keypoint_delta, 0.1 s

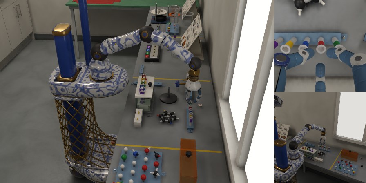R 311 1054 1493, 0 100 0, 60 0 80, 26, tips 0 -21 147, 18 11 146, -18 11 146. Base. Camera 1173, -1 55 83, 100 1 0

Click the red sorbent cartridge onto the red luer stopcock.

R501519501496500495504500506t500497500i502501500m498501500 B500500500
